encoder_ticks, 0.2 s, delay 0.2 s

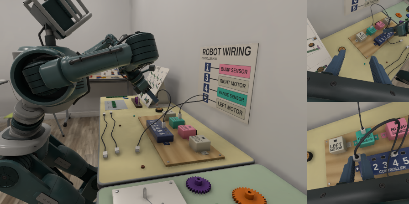R joints 107 19 -102 118 -119 81 -74, 461 -6 148, 64 5 -76, -1 -100 -7, 15. L joints 117 94 -84 112 -55 75 -25, 397 343 320, 51 -60 -62, -76 -65 0, 56. Torso joints 262. Base. Camera 221 -890 359, 25 94 -24, 97 -25 1
3266,2261,886,3386,692,2970,1208,15,3384,3119,1094,3320,1418,2897,1768,56,262,0,0,2048

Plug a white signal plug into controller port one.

3214,2230,814,3371,618,2962,1212,0,3384,3119,1094,3321,1419,2897,1767,56,262,0,0,2048
